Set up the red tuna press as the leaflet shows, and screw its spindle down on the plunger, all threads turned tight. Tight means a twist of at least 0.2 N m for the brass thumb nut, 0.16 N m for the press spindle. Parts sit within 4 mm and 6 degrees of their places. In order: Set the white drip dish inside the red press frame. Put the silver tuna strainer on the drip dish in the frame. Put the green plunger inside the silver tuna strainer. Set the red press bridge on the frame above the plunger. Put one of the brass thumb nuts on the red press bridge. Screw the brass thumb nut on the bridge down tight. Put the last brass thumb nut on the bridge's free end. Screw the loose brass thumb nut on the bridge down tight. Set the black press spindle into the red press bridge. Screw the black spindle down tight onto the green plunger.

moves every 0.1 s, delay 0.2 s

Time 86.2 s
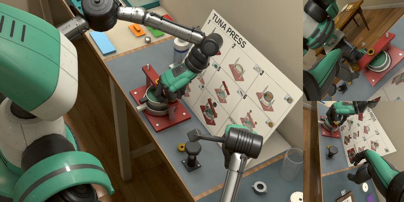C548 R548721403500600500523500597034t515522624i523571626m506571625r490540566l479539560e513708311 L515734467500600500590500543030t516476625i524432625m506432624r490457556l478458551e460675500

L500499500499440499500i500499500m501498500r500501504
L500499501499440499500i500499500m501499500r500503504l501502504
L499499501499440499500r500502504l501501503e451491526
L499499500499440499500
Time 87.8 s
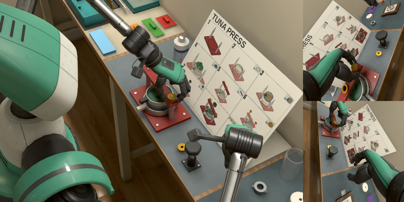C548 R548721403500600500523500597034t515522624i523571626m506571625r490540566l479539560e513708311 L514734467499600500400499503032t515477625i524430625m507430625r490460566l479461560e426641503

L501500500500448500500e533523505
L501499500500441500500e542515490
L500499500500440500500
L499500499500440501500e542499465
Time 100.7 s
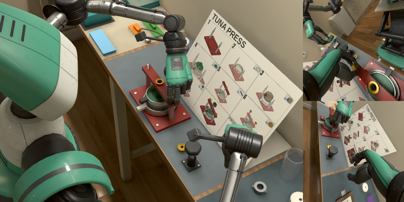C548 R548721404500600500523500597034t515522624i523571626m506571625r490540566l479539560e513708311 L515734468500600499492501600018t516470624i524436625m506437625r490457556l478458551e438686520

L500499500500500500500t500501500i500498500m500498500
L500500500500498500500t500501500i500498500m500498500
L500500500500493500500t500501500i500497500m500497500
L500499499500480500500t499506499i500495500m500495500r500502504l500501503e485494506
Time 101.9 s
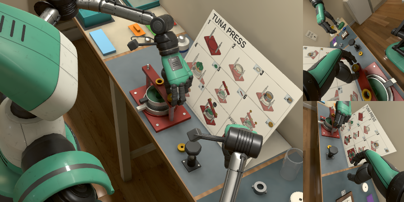C548 R548721403500600500523500597034t515522624i523571626m506571625r490540566l479539560e513708311 L515734467499600500459499591033t515477624i524429625m506430625r490459564l478461558e431684522

L500499500500501500500t500489500i500512500m500512500
Lt500495500i500508500m500505500
L500500500500501500500t501492498i499501499m500502498r500500499l500499499
L500500500500503500500t502478492i498507496m500507495r500500497l500500498
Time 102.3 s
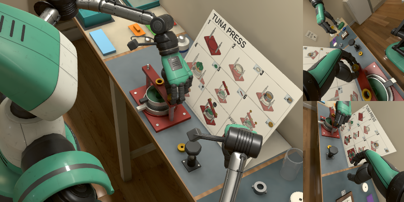C548 R548721404500600500523500597034t515522624i523571626m506571625r490540566l479539560e513708311 L515733467500600500459499591022t515474625i524437626m506437626r490459566l479461560e431684522

L500500500500506500500t504467486i498513494m499513493l501500497
L500499500500514500500t503468487i498514494m499513493r500500497l501500497
L500499499500522500500t503468487i497518494m499516493r500500497
L500499498500526500500t502472489i497518494m500514494r500500497l500500497e520501491
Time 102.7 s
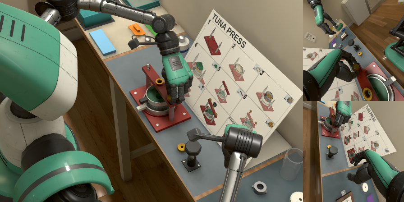C548 R548721404500600500523500597034t515522624i523571626m506571625r490540566l479539560e513708311 L515734468500600500466499594019t516471624i524435625m506437624r490460563l479461557e433685521

L500499498500526500500t501477492i498515496m500510497r500500497
L499499499501526500500t502473490i498516495m500511496r500500497l500499498
L499499499501526500500t502469488i498518494m500512495r500499497l500499498
L500499499500527501500t502468487i498519493m500513494l500499498
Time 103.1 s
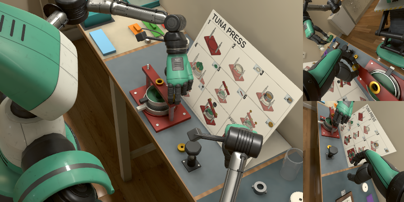C548 R548721404500600500523500597034t515522624i523571626m506571625r490540566l479539560e513708311 L515734467500600500502500600019t516471624i523436625m505439624r490460560l479461554e442686517

L499500500500526501500t502468486e521499486
L499500500500519500500r499499499l500499499
L499499500501512500500
L499499500501509500500
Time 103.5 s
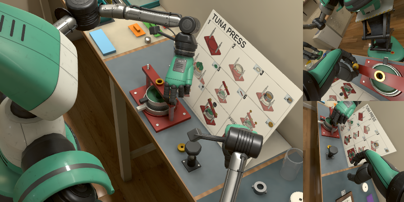C548 R548721403500600500523500597034t515522624i523571626m506571625r490540566l479539560e513708311 L515734467500600500539500592018t517471624i524436625m505440624r490459557l479460552e450686512

L499499500500509500500t498469487r500499499l500499499
L499499500500498500500
hold
hold
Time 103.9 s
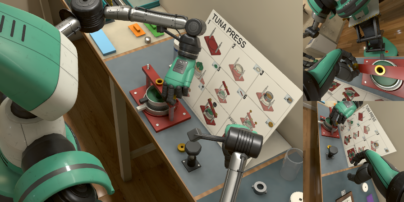C548 R548721403500600500523500597034t515522624i523571626m506571625r490540566l479539560e513708311 L515734467499600500550500587017t519470624i525436625m505440624r490458556l478458551e452687511

hold
Lt497469486
L499499500500502500500
L499499500500509500500
L499499499500516500500
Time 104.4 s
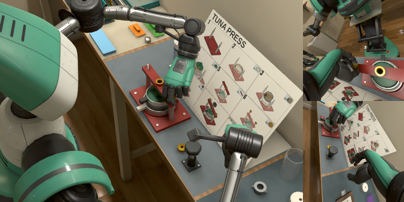C548 R548721403500600500523500597034t515522624i523571626m506571625r490540566l479539560e513708311 L515734467499600500545500589017t518470624i525436625m505440624r490457556l478458551e452687511

L499499499500519500500t496469487m501512494
L499499499500518500500e510497490
L499499499500514500500
L499499500501509500500
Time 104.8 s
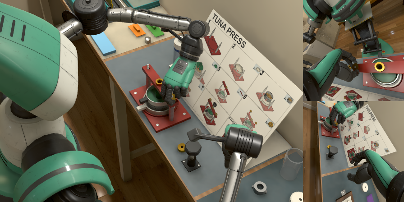C548 R548721404500600500523500597034t515522624i523571626m506571625r490540566l479539560e513708311 L515734467499600500564500577018t518470624i525436625m505440624r490457556l478458551e456687507

L499499500501507500500t495469487m500511495
L499499500500498500500
hold
Lt494469487
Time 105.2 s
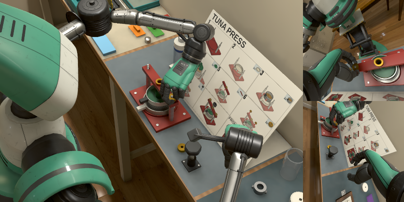C548 R548721403500600500523500597034t515522624i523571626m506571625r490540566l479539560e513708311 L515734467499600501572500569018t518471624i525436625m505440624r490457556l478458551e457687506

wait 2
Lt496480493i498512496m500507497
Lt499497499i500502499m500501499
Lt500501500i500499500m500499500
Lt500501500i500499500m500499500
Lt499501500i500498500m500498500
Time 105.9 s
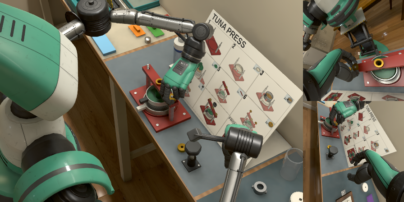C548 R548721403500600500523500597034t515522624i523571626m506571625r490540566l479539560e513708311 L515734467499600500569500572020t517472624i525435625m505439625r490457556l478458551e457687506

L500499500t499501500i500497500m500497500
Lt499506500i500493500m500491500r500501502l500501502
Lt498507500i499494500m501490500r500501504l500501503
Lt499501500i499500500m501497500r500503505l501502506
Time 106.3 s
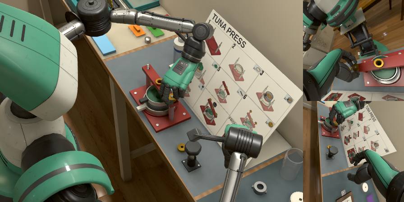C548 R548721403500600500523500597034t515522624i523571626m506571625r490540566l479539560e513708311 L515733467499600500570500572028t517475624i525430626m505434625r490458556l478458551e457687506

Lt499503500i499497500m501496500r500501506l501501504
L500498500t499505500i500495500m501494500l500500503
L500491498r500499503l500500502
L500481496r500500502
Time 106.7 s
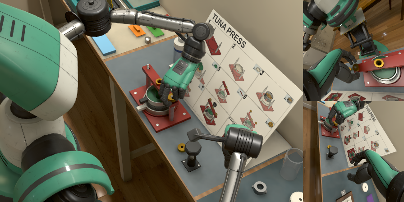C548 R548721403500600500523500597034t515522624i523571626m506571625r490540566l479539560e513708311 L515733467499600500570500572040t515481624i524425626m506426625r490460563l478460557e457687506

L501479492500486500500r500500502e494490504
L503484487500467500500l500500501e483492514
L503491486500455500500r500500501e474495521
L502495488499451500500e468496524
